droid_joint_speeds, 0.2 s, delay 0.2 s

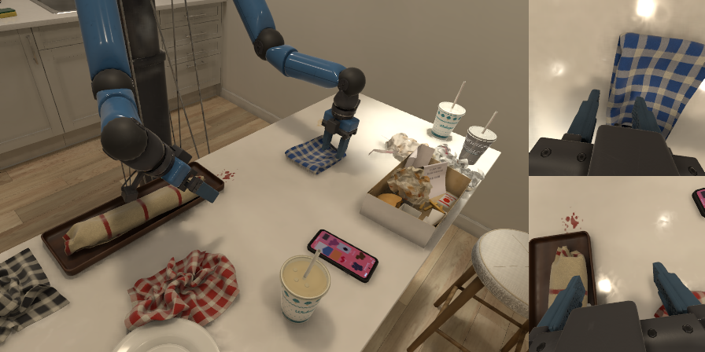R joints 24 26 80 40 -113 -101, 563 -286 1042, 7 62 -78, 100 -1 9, 94. L joints -4 37 59 0 -96 -91, 645 177 978, 0 0 -100, -100 8 0, 46. Torso joints 809. Base. Camera 1043 -650 1560, -49 61 -63, 73 67 9

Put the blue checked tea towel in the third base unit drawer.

[0.00, 0.01, -0.01, 0.00, 0.01, 0.00, 0.00, 0.00, 0.18, -0.53, -0.01, 0.22, 0.00, 0.51, 0.000, 0.000, 0.000, 0.00]
